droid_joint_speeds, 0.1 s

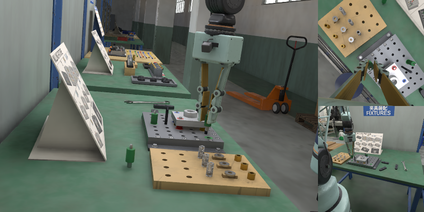R joints -20 38 117 0 24 -23, 664 235 97, 2 0 -100, 69 -73 1, 20. Torso joints 161. Camera 944 1317 351, -12 -97 -22, -99 10 10

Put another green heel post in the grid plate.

[-0.03, 0.08, 0.02, -0.09, -0.09, 0.06, 0.90, 0.000]
